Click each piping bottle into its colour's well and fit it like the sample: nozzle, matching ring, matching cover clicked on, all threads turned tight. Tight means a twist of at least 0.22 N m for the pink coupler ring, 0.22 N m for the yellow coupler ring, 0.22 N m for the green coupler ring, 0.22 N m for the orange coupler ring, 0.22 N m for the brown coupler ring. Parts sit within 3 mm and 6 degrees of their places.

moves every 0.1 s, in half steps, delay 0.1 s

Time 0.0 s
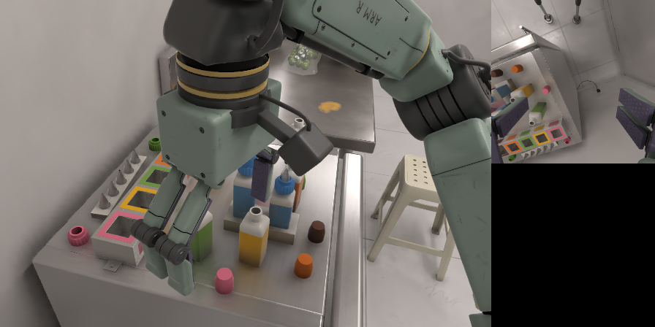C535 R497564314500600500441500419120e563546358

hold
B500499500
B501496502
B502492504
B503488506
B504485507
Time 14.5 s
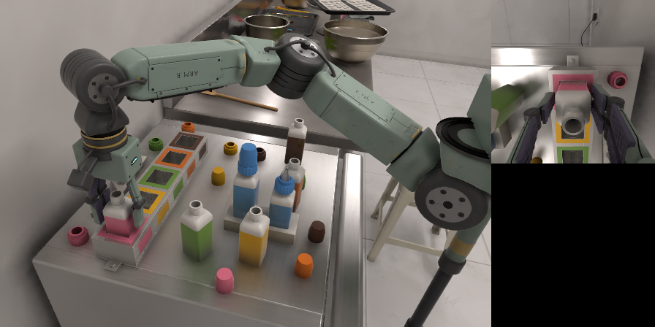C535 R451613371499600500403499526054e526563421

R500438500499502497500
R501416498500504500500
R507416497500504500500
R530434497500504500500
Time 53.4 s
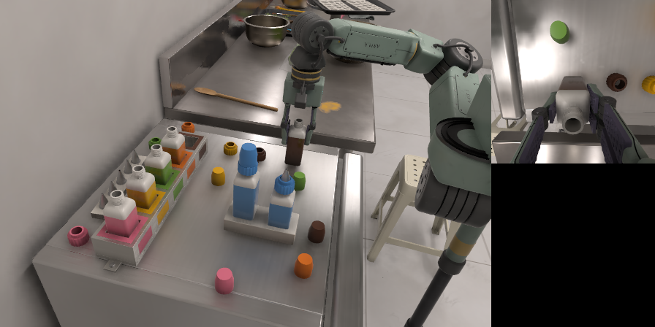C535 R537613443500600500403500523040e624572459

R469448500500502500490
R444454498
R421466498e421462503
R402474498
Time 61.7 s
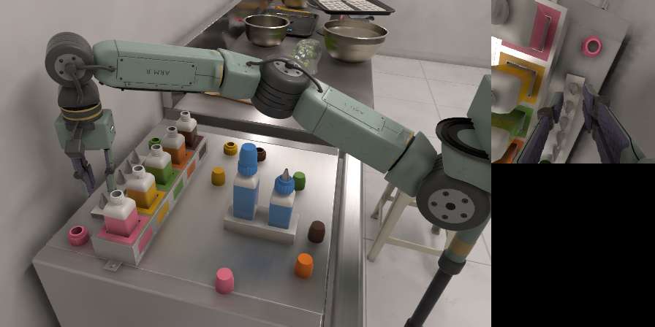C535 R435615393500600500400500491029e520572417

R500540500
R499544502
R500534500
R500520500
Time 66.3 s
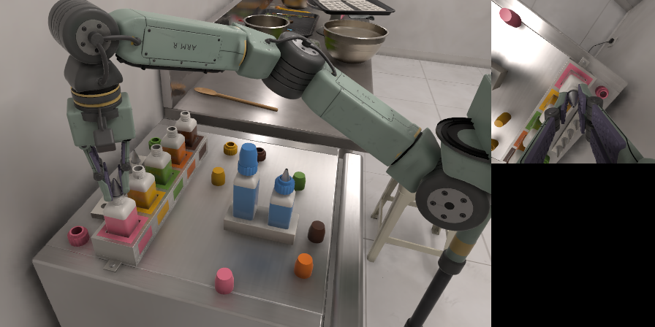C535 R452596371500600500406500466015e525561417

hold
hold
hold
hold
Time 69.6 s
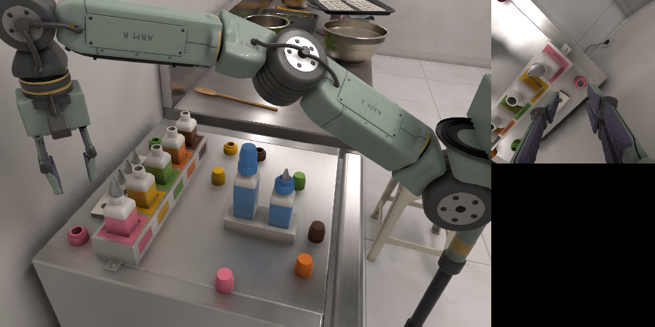C535 R434594373500600500412500452042e519555393

R467604503500490500500
R482598503500490500500
R494574501499490502500
R497550501499492502500
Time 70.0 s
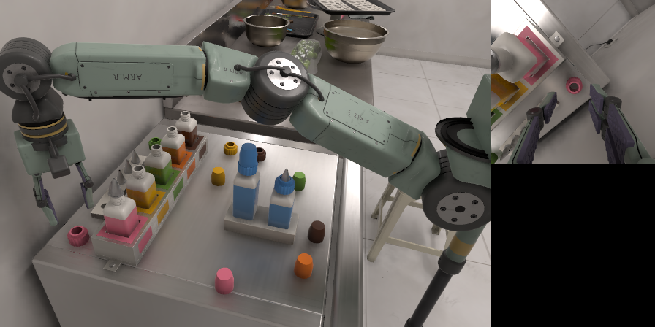C535 R428615374501600500417501445049e515565396

R499526502
hold
hold
R500500500
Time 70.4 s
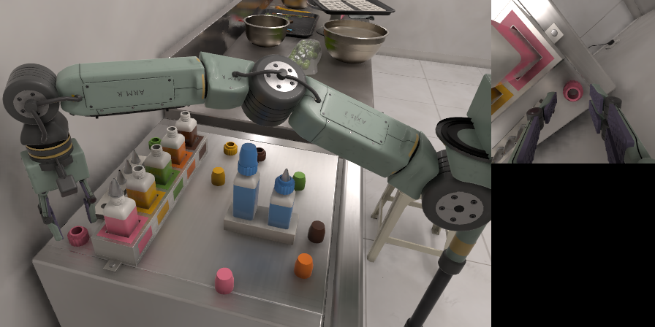C535 R428620374500600500418500443049e515565398

R500504500
R500518500
R500532500
R500534500
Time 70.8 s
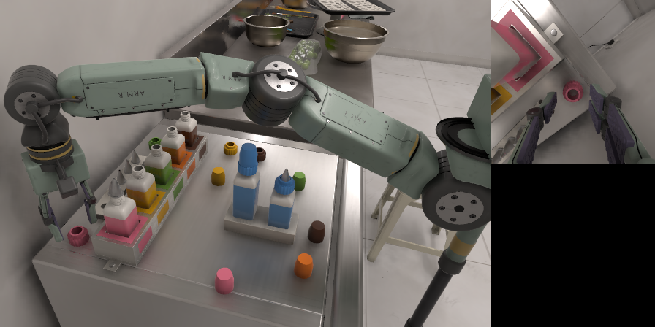C535 R428623374500600500418500443049e515567399

R500526500
R500516500
R500510500
hold
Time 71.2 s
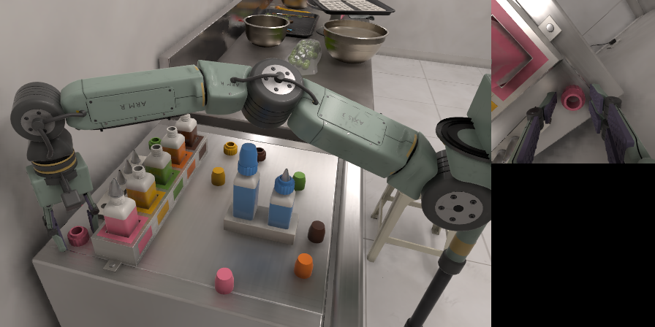C535 R428628374500600500418500443049e515568400

hold
R500500500500500500480
hold
hold
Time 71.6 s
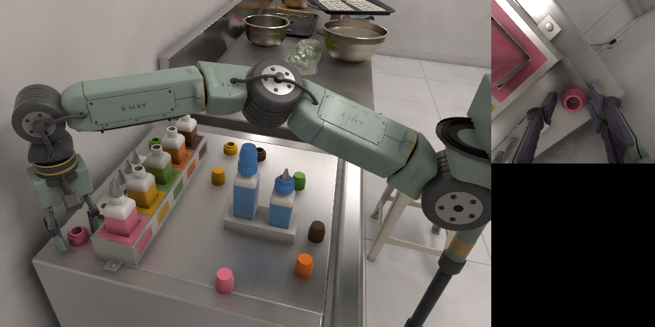C535 R428628374500600500418500443044e515568400

hold
hold
hold
hold
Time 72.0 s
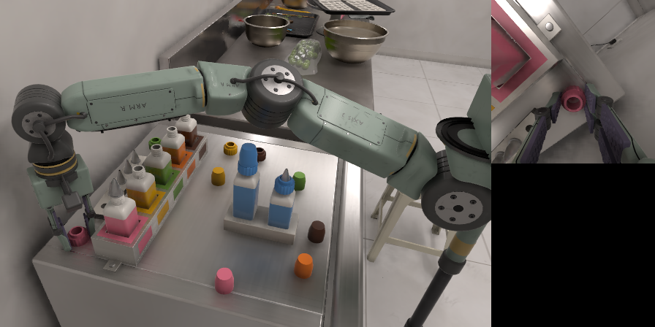C535 R428628374500600500418500443034e515568400

R500500500500500500494
hold
hold
hold
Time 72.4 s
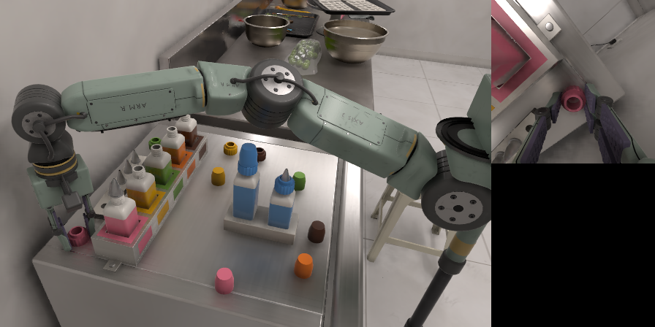C535 R428628374500600500418500443034e515568400

hold
R500478500500496500500
R500450500500494500500
R501422498500492500500
R501410498500490500500
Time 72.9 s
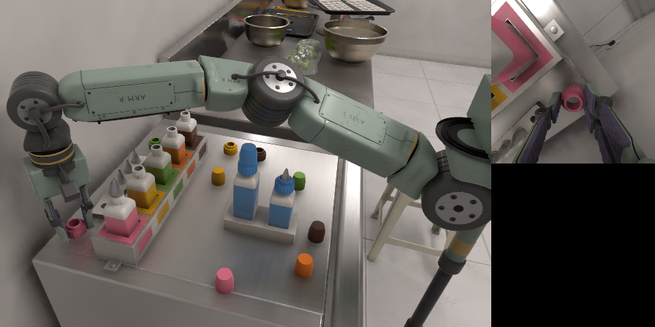C535 R428619374500600499420500440034e515565398

R503404499500488500500
R506404499503488499500
R515408498503488499500
R528418496500490500500
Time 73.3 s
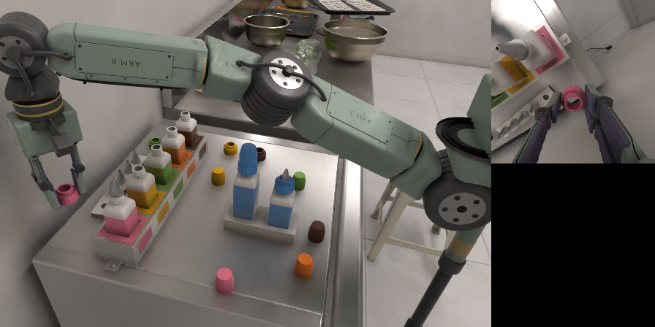C535 R430598373500600500426500433034e516560390

R544428497500490500500
R561440496500490500500
R572456490499490497500e543460567
R574468492499490497500e536480572
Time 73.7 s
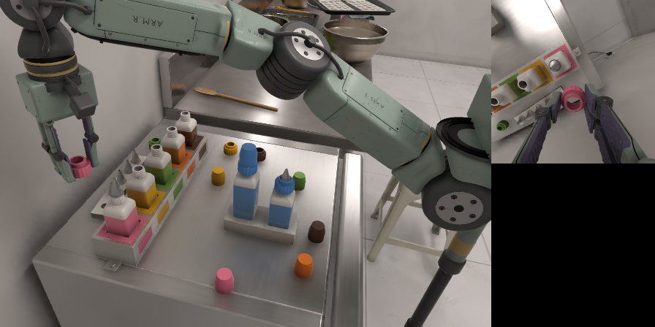C535 R442584372499600500431500427034e524549400

R555488494498490499500e525494558
R537504497498492499500e518500539
R518508497
R506504499
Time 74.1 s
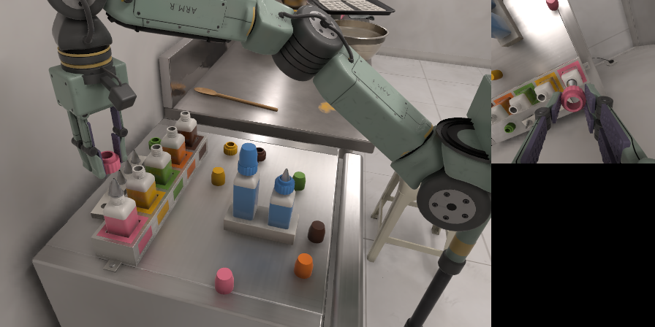C535 R451583371500600500436500423034e529548409

hold
hold
R502522501e493516515
R502544501e490530527
R499550502e493528526
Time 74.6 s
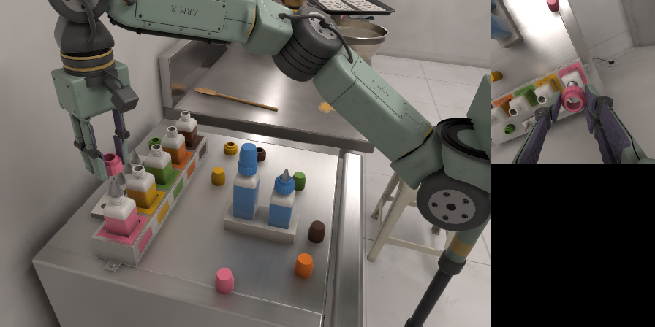C535 R451587371500600500436500424034e528552412

R500544500
R500536500
R500526500
R500520500
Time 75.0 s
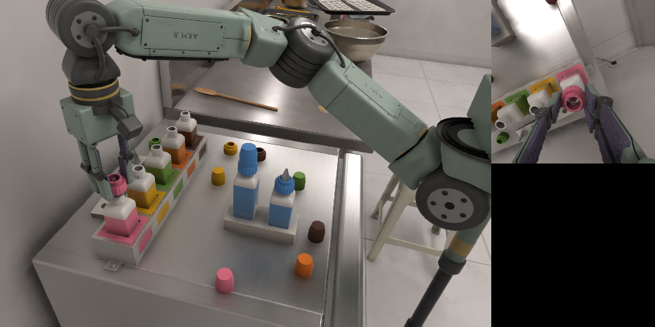C535 R451595371500600500435500424034e527555415

R500514500
R500506500
R500504500
hold
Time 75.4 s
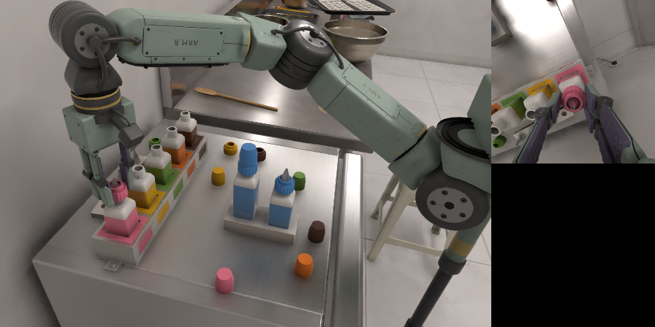C535 R451597371500600500435500424034e527556416

hold
R500504500500544500500e495512504
R500504500500588500500
R500504500500606500500e497504501
R500504500500608500500e496506502
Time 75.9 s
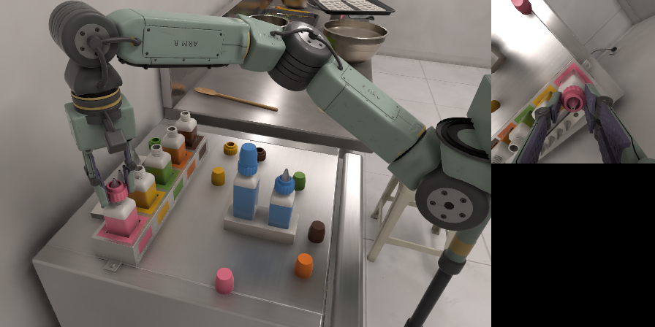C535 R451597371500600500406500465034e527557416

R500504500500610500500
R500504500500610500500e497504501
R499504502500608500500
R499504502500606500500
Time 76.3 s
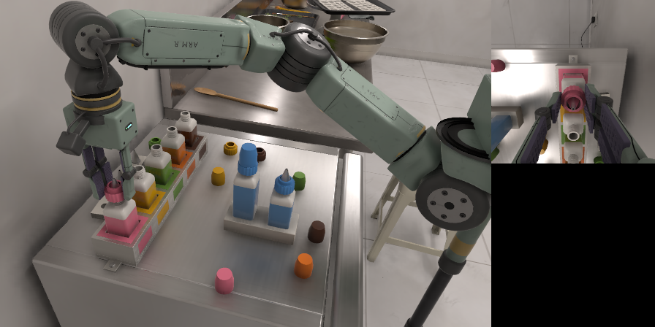C535 R451598371500600500410500544034e527557416

R499504502500610500500e497504501
R499504502500610500500
R499504502500610500500e500500500
R499502502500608500500e496508502
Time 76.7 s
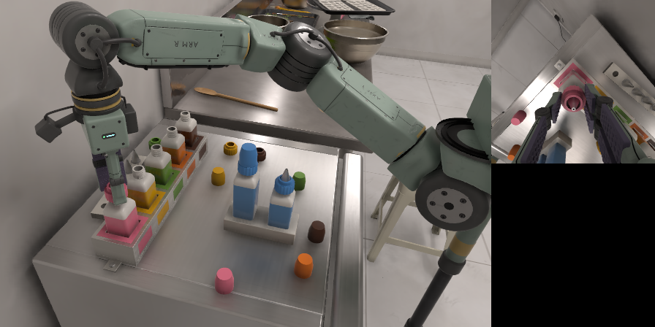C535 R451598371500600500469500595034e527557416

R499502502500610500500
R499502502500610500500
R499502502500610500500e499504502
R499502502500608500500
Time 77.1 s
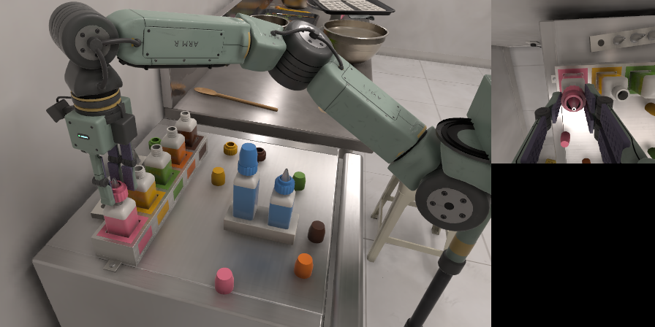C535 R451598371500600500548500588034e527557416

R499502502500608500500e502496501
R501502503500608500500e498504503
R501502503500610500500
R501502503500610500500e500502500
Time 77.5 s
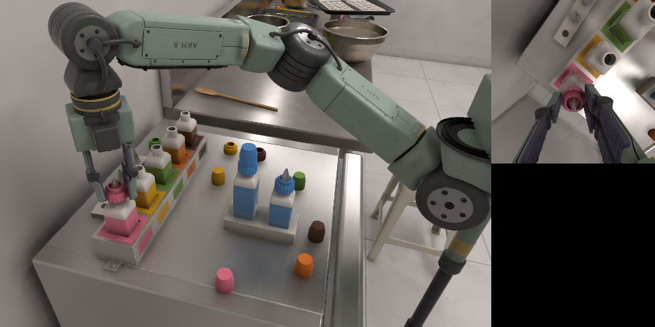C535 R451598371500600500597500525034e527556416

R501502503500608500500e499504502
R501500503500598500500
R501500503500562500500
R501500503500524500500
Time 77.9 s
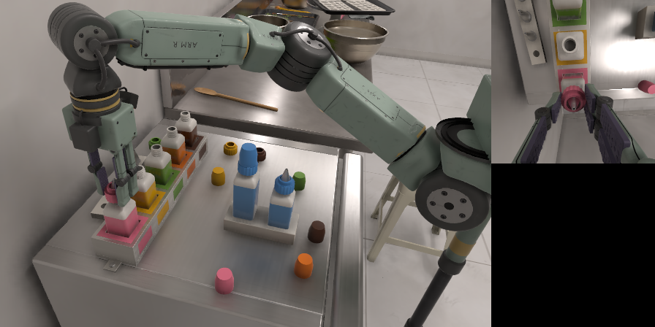C535 R451598371500600500592500460034e527556416

hold
hold
R502502501500494500510
R502502501500482500500
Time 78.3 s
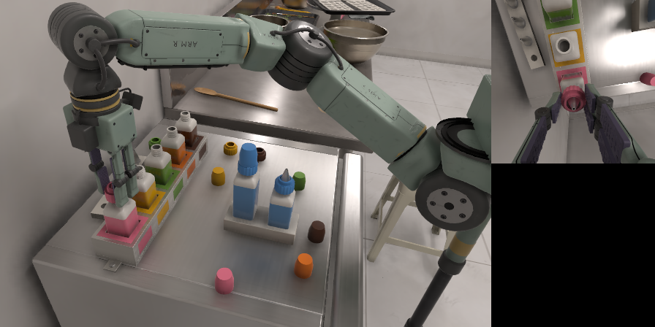C535 R451598371500600500591500459035e527556416

R501502503500448500500
R500500500500414500500
R500500500500400500500
R498500499500398500500
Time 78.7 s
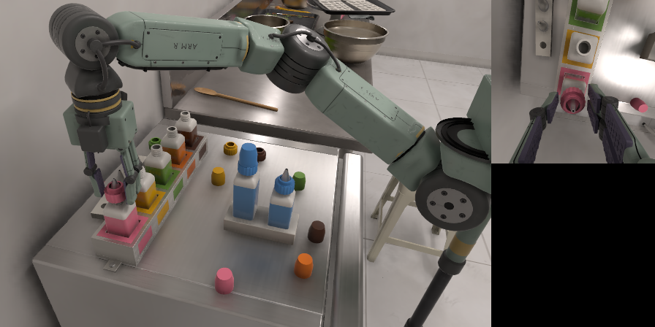C535 R451598371500600500599500513044e526559417

R500500500500396500500
R500500500500396500500
R500500500500398500500
R500500500500396500500
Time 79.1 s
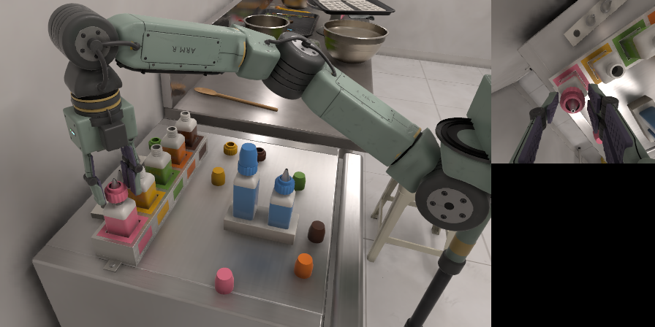C535 R451598371500600500562500579044e525562417

R501502498500396500500
R500500500499396502500
R500500500500396500500
R500500500500398500500
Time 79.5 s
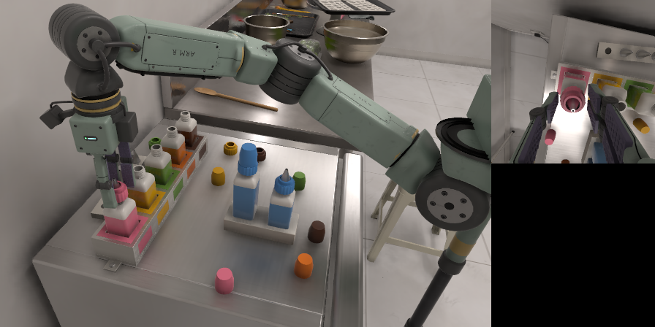C535 R451598371500600500488500599044e524565418

R501500498500398500500
R500500500500398500500
R499502502500396500500
R500502500500396500500
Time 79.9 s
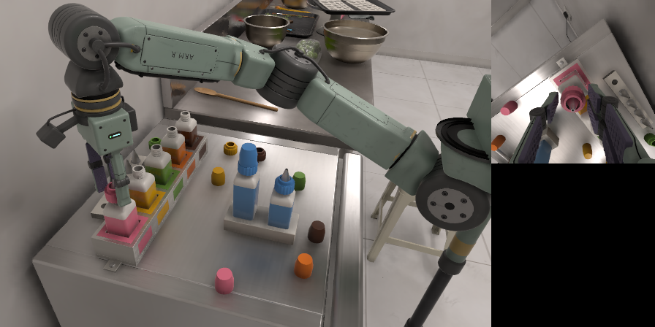C535 R451598371500600500422500563044e522567418

R500500500500396500500e499494497
R500500500500398500500
R500498500500398500500
R500500500500398500500
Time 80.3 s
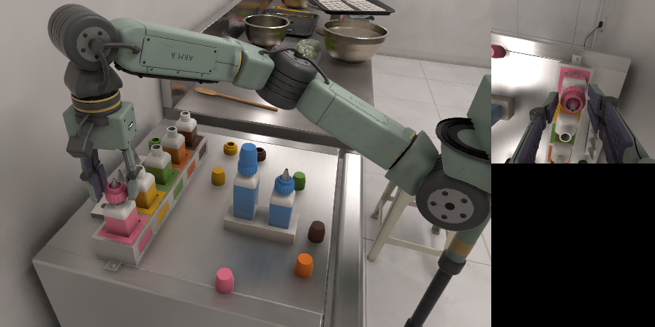C535 R451598371500600500401500489044e522568418

R500500500500398500500
R500500500500398500500e504490500
R500500500500394500500
R500500500500396500500
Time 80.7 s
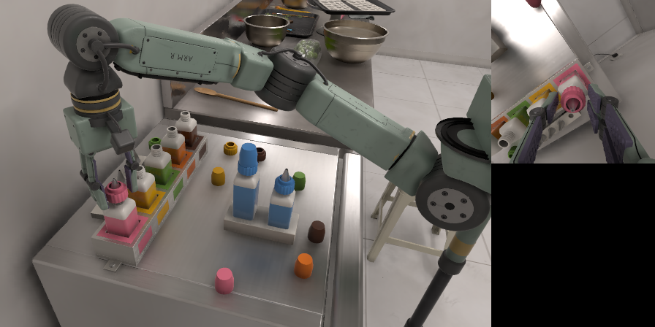C535 R451598371500600500437500422044e522567418

R500500500500396500500
R499500502500396500500
R500500500500398500500
R500500500500404500485
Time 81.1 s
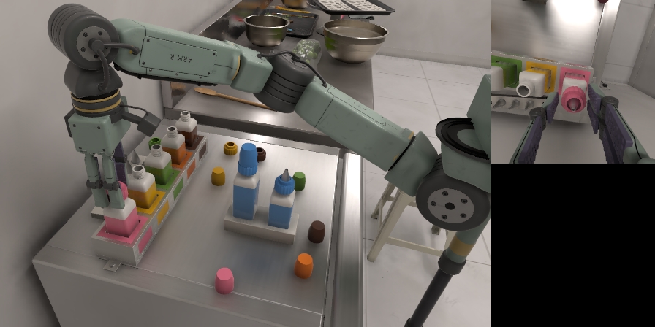C535 R451598371500600500510500400044e521570418

R500500500500448500500
R500500500500498500500
R500500500500550500500
R500500500500586500500
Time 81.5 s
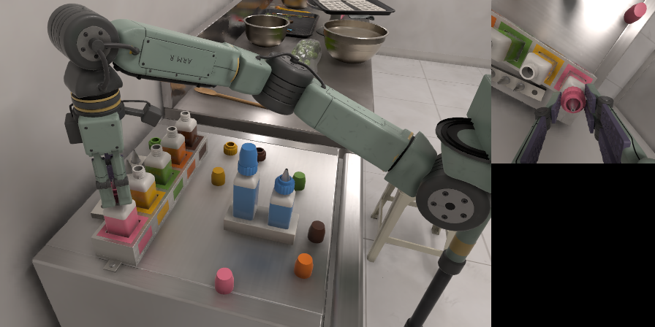C535 R451598371500600500517500401034e521570418

R499500502500602500500
R499500502502604501494
R499500502500606500500
R499500502500602500500
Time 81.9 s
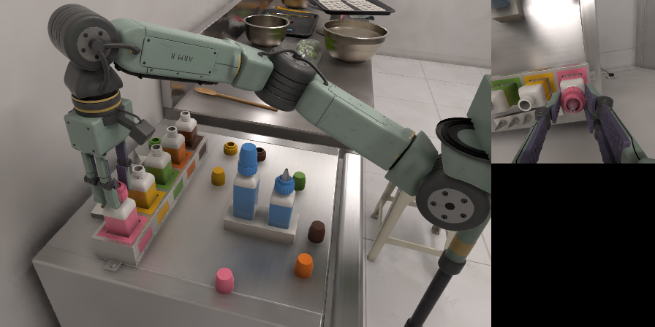C535 R451598371500600499443500418034e522568418

R499500502500604500500
R499500502500602500500
R499500502501604498500
R499500502500606500500
